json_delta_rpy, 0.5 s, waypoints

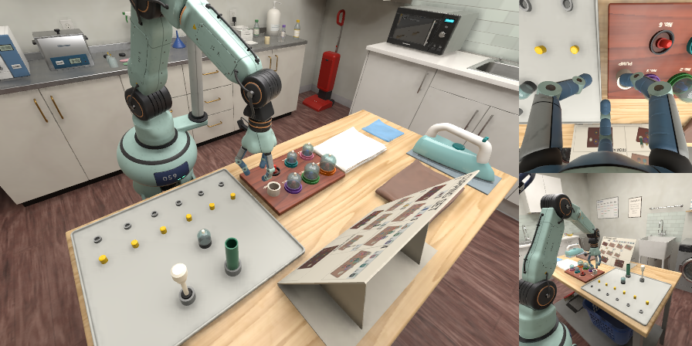R 429 149 117, -1 1 -100, 50 87 0, 47, tips 0 -31 147, 28 16 147, -27 16 147. Base. Camera 872 -198 588, -60 47 -65, 60 80 4

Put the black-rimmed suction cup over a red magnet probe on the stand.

{"arm": {"position": {"x": 50.8, "y": -181.5, "z": -8.3}, "rotation": {"roll": 0.0, "pitch": 0.0, "yaw": 0.5}, "thumb": {"thumb_x": 0.0, "thumb_y": -0.7, "thumb_z": 0.2}, "index": {"index_x": 0.2, "index_y": -0.3, "index_z": 0.2}, "middle": {"middle_x": -0.4, "middle_y": 0.1, "middle_z": 0.1}}}
